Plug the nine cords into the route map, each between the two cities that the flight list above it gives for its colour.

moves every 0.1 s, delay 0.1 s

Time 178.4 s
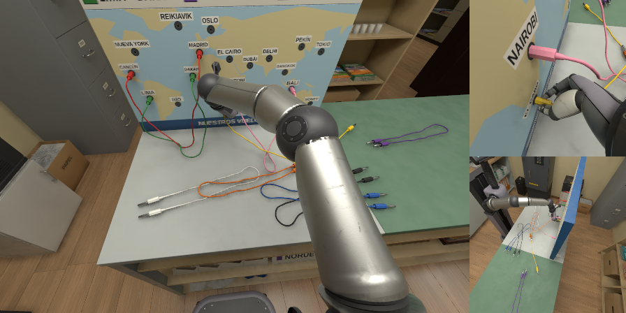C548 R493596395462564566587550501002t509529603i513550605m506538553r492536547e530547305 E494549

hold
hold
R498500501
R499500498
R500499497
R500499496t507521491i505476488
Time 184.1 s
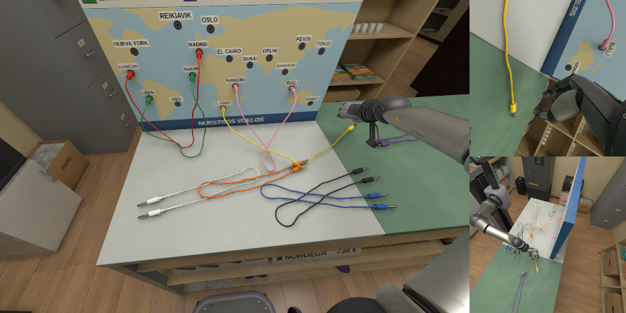C548 R606599384555567550427510568015t512520604i513559605m506536562r492534555e597547275 E494549

R517524509
R510516505
hold
hold
R499500499
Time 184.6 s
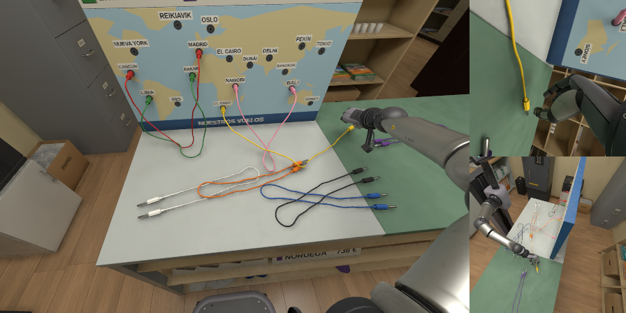C548 R612607387553570548433500574015t512520604i513559605m506536562r492534555e597554279 E494549

hold
hold
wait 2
R503501505
R508504509500499500500
R511510512
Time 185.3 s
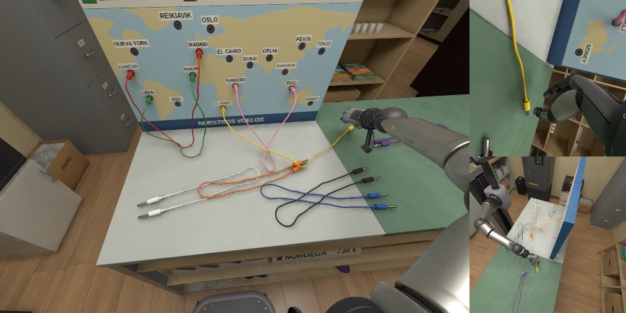C548 R612607388553570548433500574015t512520604i513559605m506536562r492534555e597554280 E494549

R512514512
R510518509500499500500
R506519506t500502500i500498500
R503519503t500504499i500496499
R501516501t500502500i500498500
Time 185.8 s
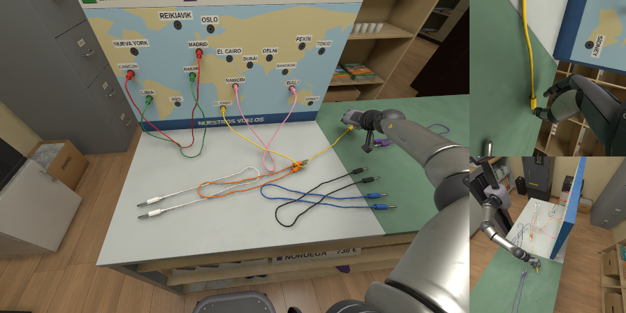C548 R616613392552570548432500573015t512520604i513559605m506536562r492534555e595563284 E494549

Rt500504499i500496499
R499505499t500500501i500500501
Rt501504499i501496499r500500499
Rt500500501i500499501r499500500
Rt500503500i500496500
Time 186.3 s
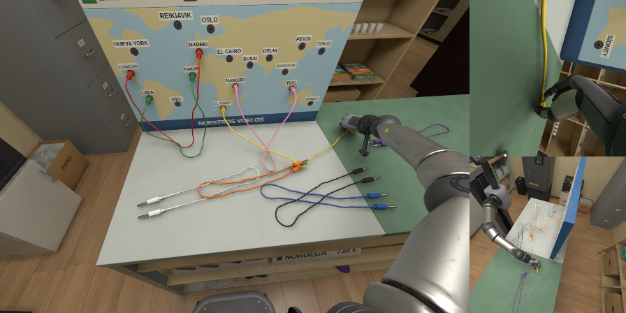C548 R617617392552570548432500573010t512523604i513555605m506536562r492534555e595566286 E494549

Rr500500501
Rt500504500i500495500
Rt500504500i500495500
Rt500504500i501494500
R500500499t501502499i501495498
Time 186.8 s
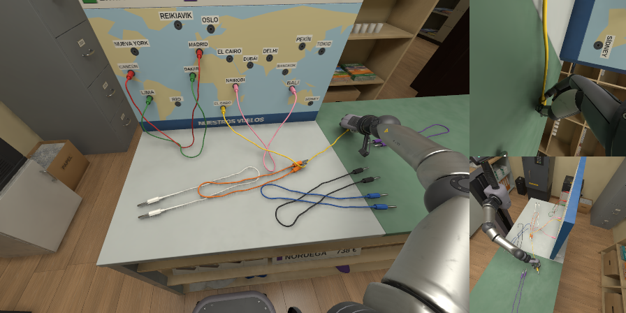C548 R617617393552570549432500573005t512527604i513552606m506536562r492534556e595566286 E494549

Rt501508497i502490496m500500499r500500498
Rt502514495i503484494m500500497
Rt502515495i503484494r500500497
Rt501514495m500500497
Rt501514495m500500497r500500498
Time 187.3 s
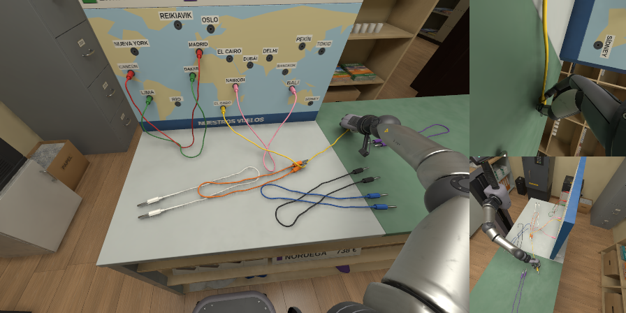C548 R617617392552570549432500573003t513528604i513550605m506536560r492534554e595566285 E494549

Rr500500498
Rm500500497r500500498
hold
Rm500500497r500500498
hold
R499500499
R499495499m500501499r500501498
